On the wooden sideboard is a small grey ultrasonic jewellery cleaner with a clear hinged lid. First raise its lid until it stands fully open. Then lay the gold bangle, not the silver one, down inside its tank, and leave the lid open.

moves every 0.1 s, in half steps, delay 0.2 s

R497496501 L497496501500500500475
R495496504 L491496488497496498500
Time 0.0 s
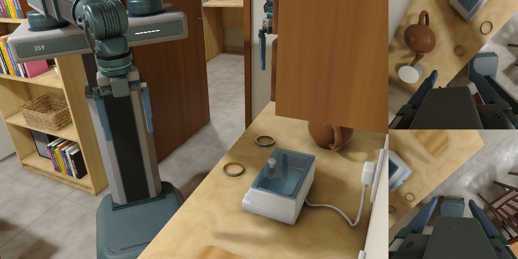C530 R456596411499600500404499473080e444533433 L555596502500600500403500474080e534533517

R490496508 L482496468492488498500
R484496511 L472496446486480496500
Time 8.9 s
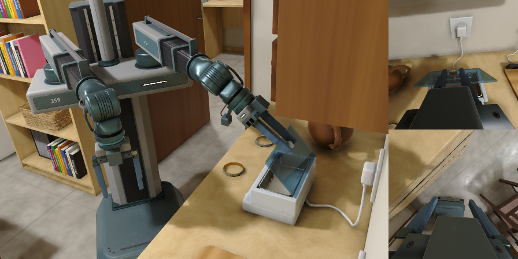C530 R442643422500600500404500473080e430580444 L549619424569561461451500413030e496580473

L457478526496500491500
L457496526501500498500
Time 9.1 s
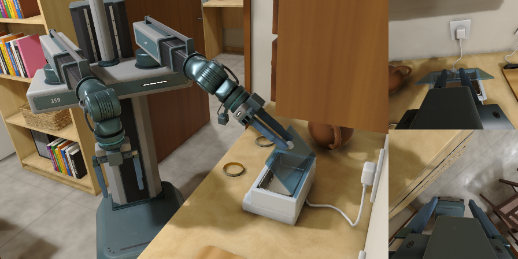C530 R442643422500600500404500473080e430580444 L547617426571558459450500413030e493580476

L466516522504500509500
L482532510509500517500
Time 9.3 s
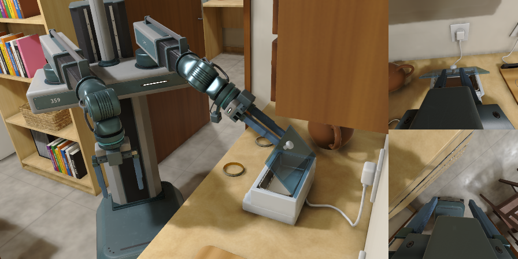C530 R441643422500600500404500473080e430580444 L541615429573554458450500413030e486580480

L500538500511500521500
L521532489510500518500
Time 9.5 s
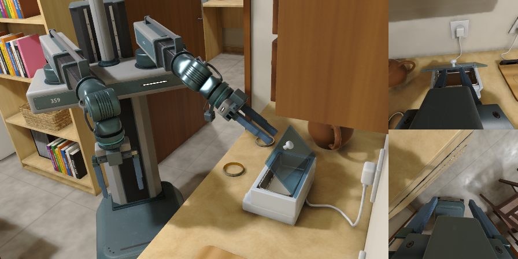C530 R441643422500600500404500473080e430580444 L538616431571557459450500413030e486580481

L534518483507500511500
L540496480498500499500
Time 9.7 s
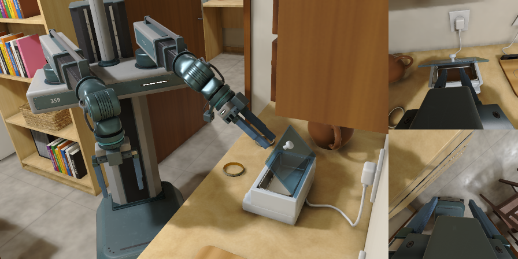C530 R442643422500600500404500473080e430580444 L538621431567564461450500413030e488580479

L538476479493500489500
L541468478492500486500
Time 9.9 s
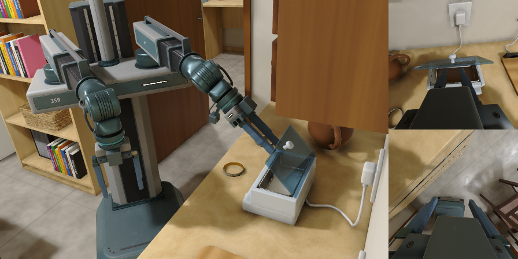C530 R442643422500600500404500473080e430580444 L542623429564568463450500413030e493580476

L544472477492500486500
L544478477494500490500
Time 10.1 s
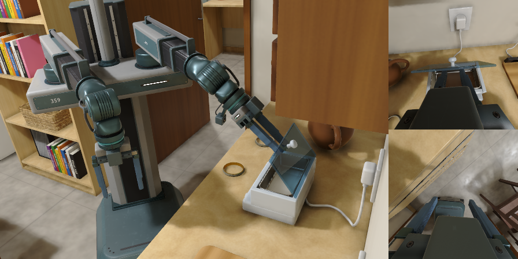C530 R442643422500600500404500473080e430580444 L546621426566565462450499413030e495580474

L541484478497500493500
L535492481
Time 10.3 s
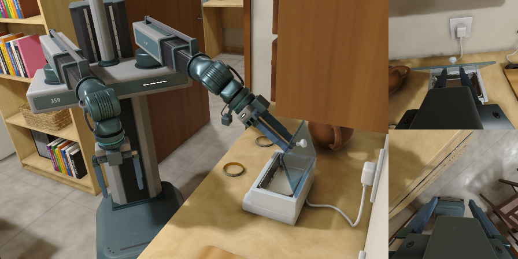C530 R442643422500600500404500473080e430580444 L552618423569560460450500413030e499580471

L527496486
L518496490
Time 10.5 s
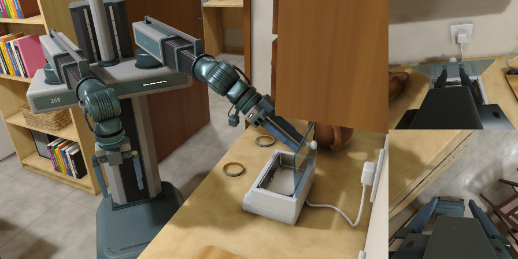C530 R442643422500600500404500473080e430580444 L556617420570558459450500413030e503580469

L511498493
L505498499
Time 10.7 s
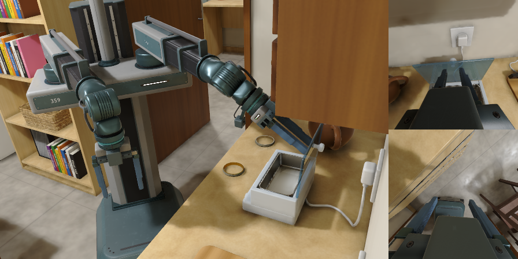C530 R442643422500600500404500473080e430580444 L559617419570558459450500413030e505580467

hold
hold
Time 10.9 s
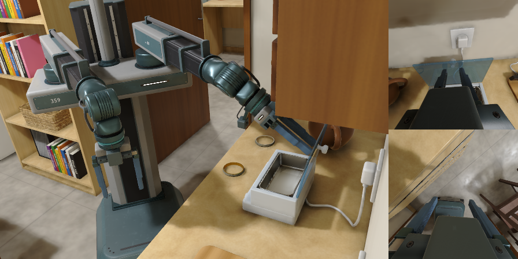C530 R442643422500600500404500473080e430580444 L560617418570559459450500413030e506580467

hold
L478498513500500500500
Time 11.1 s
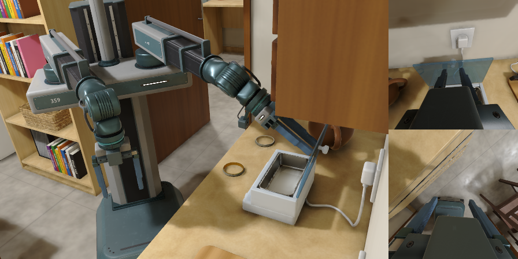C530 R441643422500600500404500473080e430580444 L560617418570559459450500413030e506580467

L454500526502500501500
L432502541502500504500
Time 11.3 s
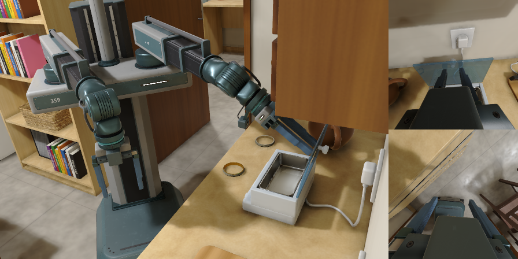C530 R442643422500600500404500473080e430580444 L560618418570559459450500413030e506580467

L419506550501498505540
L418512556505498508540
